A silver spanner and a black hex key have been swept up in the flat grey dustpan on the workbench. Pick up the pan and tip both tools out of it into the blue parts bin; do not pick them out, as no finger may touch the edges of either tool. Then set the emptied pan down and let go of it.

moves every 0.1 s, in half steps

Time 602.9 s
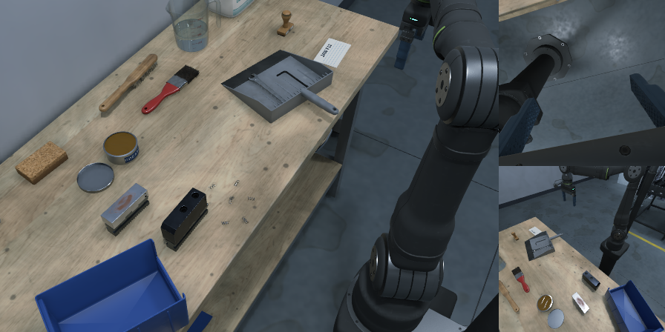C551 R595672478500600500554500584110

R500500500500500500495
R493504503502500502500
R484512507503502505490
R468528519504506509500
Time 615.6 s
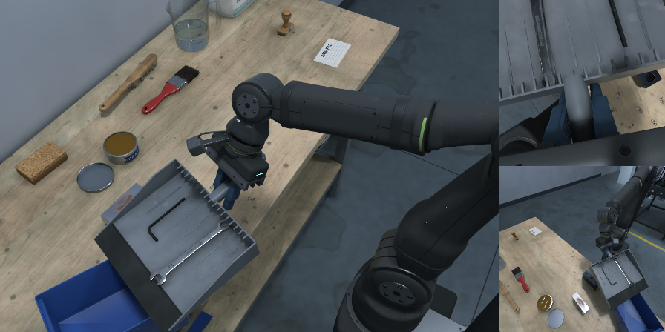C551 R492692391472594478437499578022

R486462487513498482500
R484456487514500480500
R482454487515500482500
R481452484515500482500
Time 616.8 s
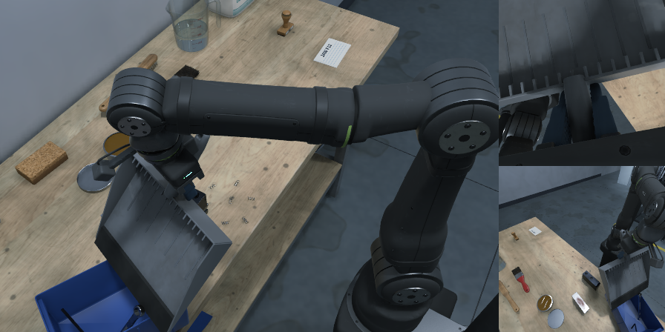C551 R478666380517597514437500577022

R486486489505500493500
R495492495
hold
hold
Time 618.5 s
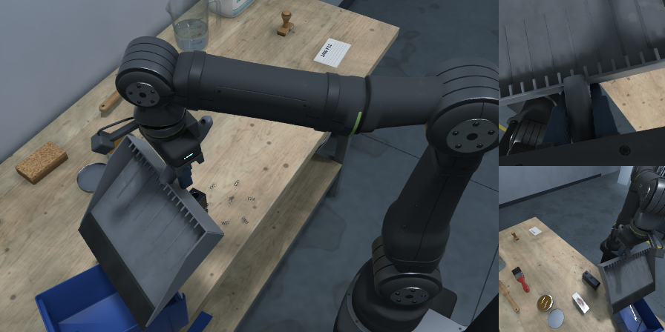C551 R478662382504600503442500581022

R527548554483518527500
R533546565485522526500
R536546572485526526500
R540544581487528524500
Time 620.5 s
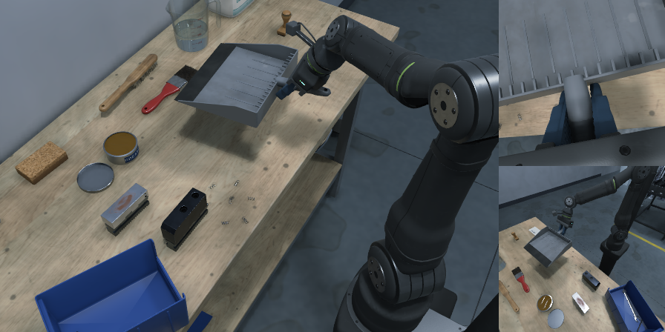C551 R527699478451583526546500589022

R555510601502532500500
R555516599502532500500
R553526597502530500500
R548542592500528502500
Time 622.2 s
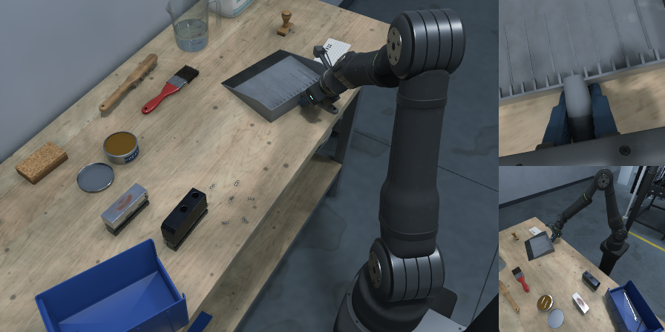C551 R546741512464583542576500565022

R498502500
hold
R500502500
hold
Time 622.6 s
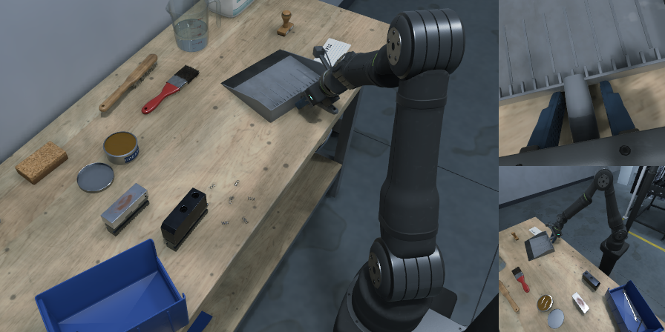C551 R546741512464583542576500565044

hold
R500500500500500498526
R503494496
R505484493
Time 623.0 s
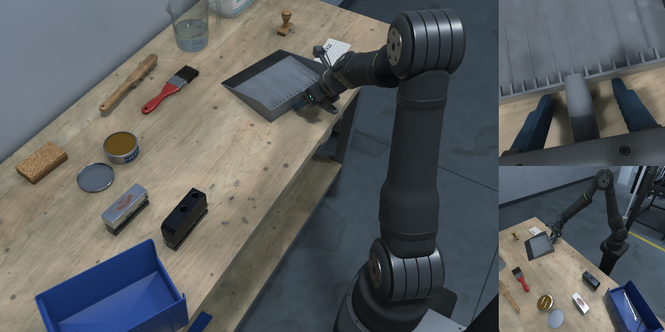C551 R546740511464583543576499565070

R510466488
R515444482
R518424481
R515416482
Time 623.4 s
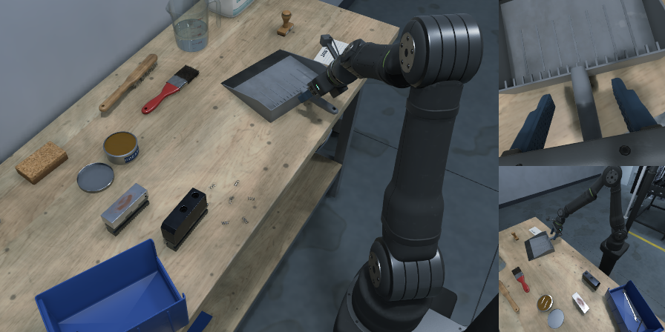C551 R550727508464583543576499565070

R513414486
R510418490
R505436495
R503458496
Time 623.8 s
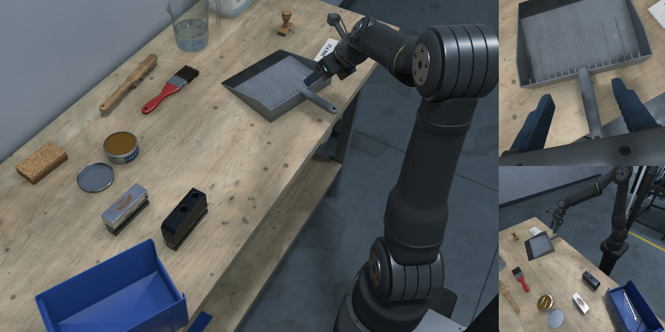C551 R551713506464583543576499565070

R502478500
R500492500
hold
hold
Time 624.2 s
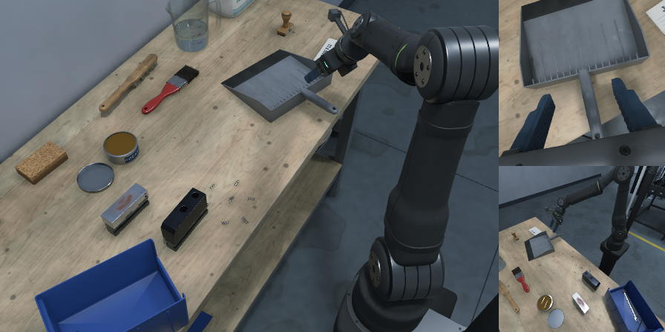C551 R551710506464583543576499565070

hold
hold
hold
hold
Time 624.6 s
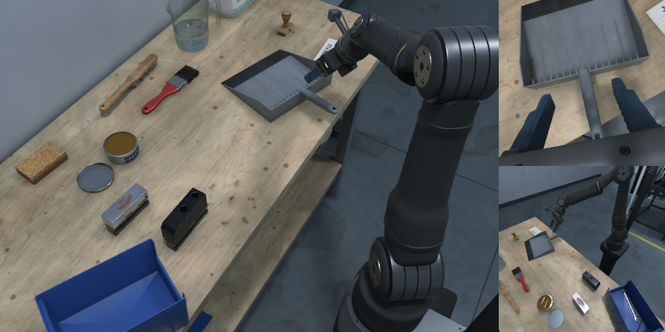C551 R551710506464583543576499565070

hold
hold
hold
hold
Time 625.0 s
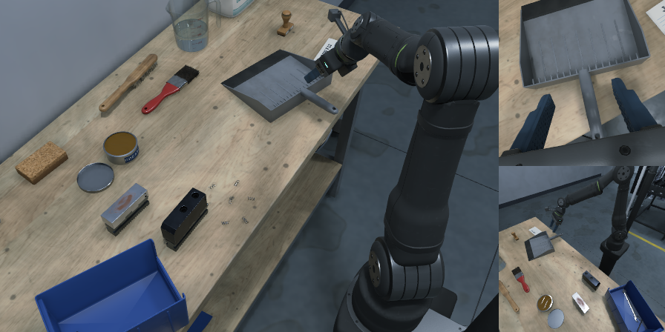C551 R551710506464583543576499565070

done
